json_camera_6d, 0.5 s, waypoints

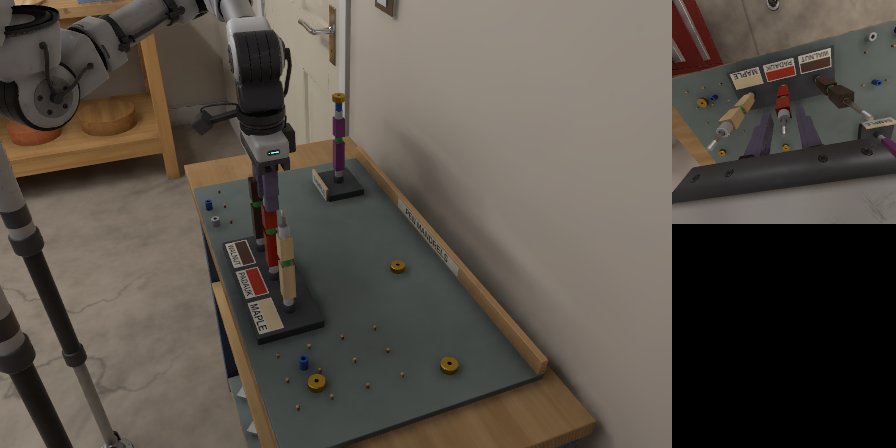R -106 -43 902, 0 81 59, -36 -55 76, 32. Base. Camera 685, 0 -81 -58
{"arm": {"position": [-0.106, -0.043, 0.902], "rotation": [-0.934, 0.210, -0.290, -0.358, -0.547, 0.757], "gripper": 0.032}, "base": [0.000, 0.000, 0.000]}

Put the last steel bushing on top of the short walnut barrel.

{"arm": {"position": [-0.116, -0.111, 0.870], "rotation": [-0.921, 0.187, -0.343, -0.388, -0.535, 0.751], "gripper": 0.032}, "base": [0.000, 0.000, 0.000]}
